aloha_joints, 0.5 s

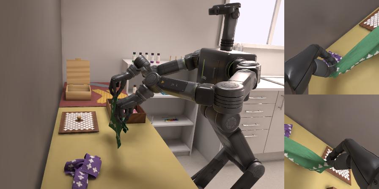R joints 63 27 -59 103 28 -83 57, 566 -78 232, 21 5 -98, 98 6 21, 0, tips 13 40 125, 23 49 125, 6 52 126, -10 43 56, -22 42 51. L joints 80 45 -86 101 46 -62 61, 569 170 188, 11 -4 -99, -99 8 -12, 0, tips 15 -36 125, 25 -51 126, 8 -52 126, -10 -43 56, -22 -42 51. Torso joints 342. Base. Camera 747 1091 587, -26 -92 -28, -97 25 7
[1.401, 0.784, -1.492, 1.760, 0.804, -1.076, 1.070, 0.00, 0.015, -0.036, 0.125, 0.025, -0.051, 0.126, 0.008, -0.052, 0.126, -0.010, -0.043, 0.056, -0.022, -0.042, 0.051, 1.107, 0.479, -1.022, 1.800, 0.488, -1.445, 0.987, 0.00, 0.013, 0.040, 0.125, 0.023, 0.049, 0.125, 0.006, 0.052, 0.126, -0.010, 0.043, 0.056, -0.022, 0.042, 0.051, 0.342, 0.000, 0.000, 0.000]

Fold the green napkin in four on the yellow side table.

[1.269, 0.904, -1.443, 1.902, 0.488, -0.748, 1.119, 0.00, 0.017, -0.058, 0.117, 0.022, -0.041, 0.122, 0.006, -0.042, 0.121, -0.010, -0.043, 0.056, -0.021, -0.041, 0.051, 1.068, 0.577, -0.987, 2.083, 0.154, -1.215, 1.082, 0.00, 0.017, 0.061, 0.117, 0.021, 0.040, 0.122, 0.005, 0.041, 0.121, -0.011, 0.042, 0.056, -0.022, 0.042, 0.051, 0.342, 0.000, 0.000, 0.000]
